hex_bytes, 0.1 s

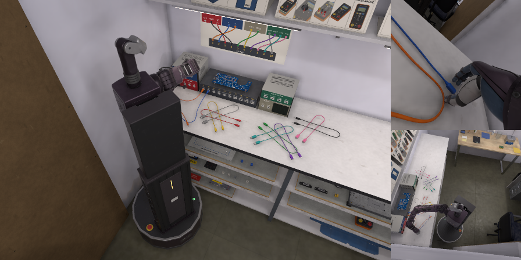R -235 1307 1408, -14 99 6, -74 -7 -67, 34, tips 13 14 105, 18 61 105, 4 61 106, -10 61 102, -24 63 92. Base. Camera 2125, -2 76 65, 100 3 0

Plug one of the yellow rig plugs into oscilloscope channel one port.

7E780D7628008008009A37F881A802800800800800800800800800800800800800800800800
